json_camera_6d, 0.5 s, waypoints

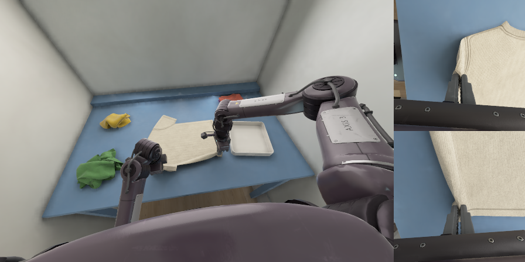R 123 116 725, 3 70 71, -16 -70 70, 4. L -174 171 633, -2 51 86, -16 -85 50, 4. Base. Camera 691, 0 -59 -80
{"right": {"position": [0.123, 0.116, 0.725], "rotation": [-0.986, 0.136, -0.096, -0.164, -0.699, 0.696], "gripper": 0.004}, "left": {"position": [-0.174, 0.171, 0.633], "rotation": [-0.987, 0.127, -0.097, -0.158, -0.851, 0.500], "gripper": 0.004}, "base": [0.000, 0.000, 0.000]}

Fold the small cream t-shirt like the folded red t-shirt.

{"right": {"position": [0.120, 0.095, 0.730], "rotation": [-0.986, 0.136, -0.095, -0.161, -0.644, 0.748], "gripper": 0.005}, "left": {"position": [-0.185, 0.112, 0.655], "rotation": [-0.987, 0.125, -0.098, -0.159, -0.824, 0.544], "gripper": 0.004}, "base": [0.000, 0.000, 0.000]}
